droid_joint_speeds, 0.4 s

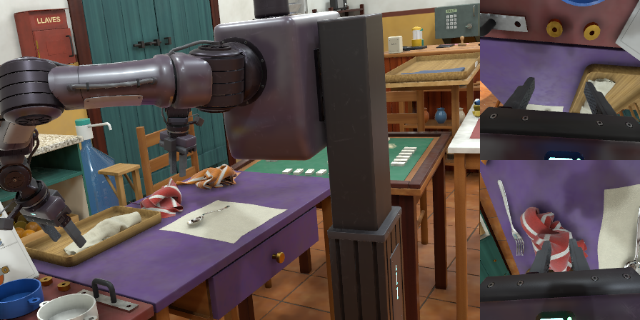R joints 95 53 -108 89 -69 -4 47, 557 -315 911, 18 -4 -98, -97 18 -18, 28. L joints 98 50 -119 87 -52 30 34, 518 206 905, -6 -46 -88, 99 -15 1, 80. Torso joints 748. Base. Camera -419 1076 1341, 46 -85 -24, -89 -45 -11

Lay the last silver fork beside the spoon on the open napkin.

[-0.05, -0.30, -0.07, -0.74, 0.20, 0.18, -0.36, 0.74, -0.01, 0.00, 0.00, -0.01, 0.01, 0.00, 0.00, 0.28, 0.004, 0.000, 0.000, 0.000]
